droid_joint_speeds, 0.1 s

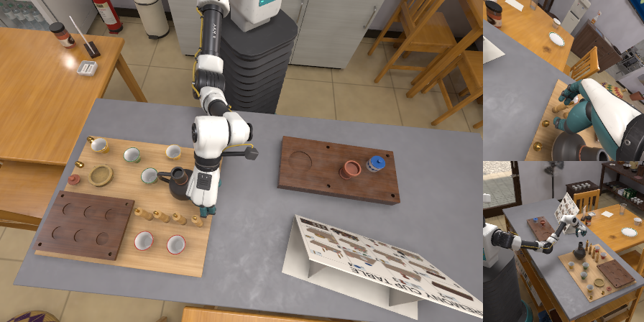R joints 49 33 72 6 -89 28, 573 -548 164, 0 0 -100, 71 -70 0, 35, tips 15 22 124, 24 72 126, 6 72 125, -10 40 66, -21 39 59. Torso joints 348. Base. Camera 737 -580 791, -32 24 -91, 56 83 3

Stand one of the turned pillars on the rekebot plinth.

[-0.11, 0.43, -0.16, 0.30, 0.14, 0.09, 0.64, 0.000, 0.000, 0.000, 0.000, 0.000, 0.000, 0.000, 0.000, 0.000, 0.000, 0.000, 0.000, 0.000, 0.000, 0.000, 0.000, 0.000, 0.000, 0.00]
